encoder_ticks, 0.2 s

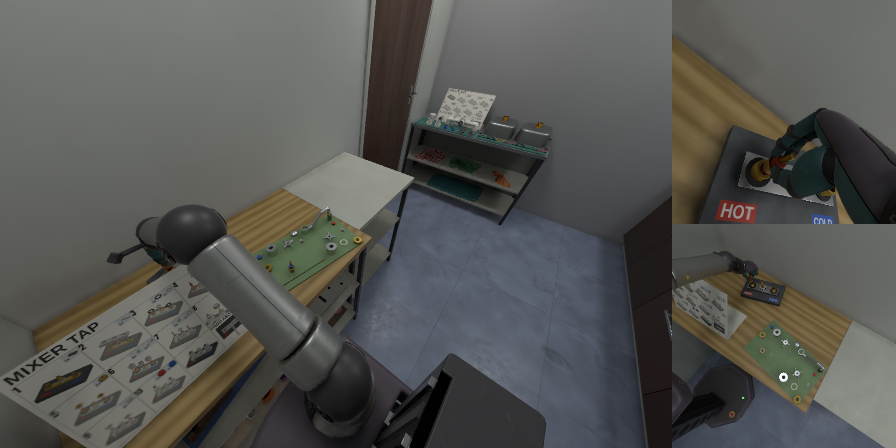R joints -7 54 -2 64 2 22 1, 773 86 114, 4 2 -100, 100 6 4, 7, tips 15 34 124, 24 56 125, 6 56 124, -10 43 56, -22 42 51. Torso joints 685. Base. Camera -4 90 756, 46 -56 -68, -77 -64 0
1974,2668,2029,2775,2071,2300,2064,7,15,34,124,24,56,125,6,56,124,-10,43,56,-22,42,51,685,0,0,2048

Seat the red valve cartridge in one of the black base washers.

1979,2676,2034,2780,2072,2283,2060,0,17,46,120,22,48,122,6,51,122,-11,42,56,-21,42,51,685,0,0,2048
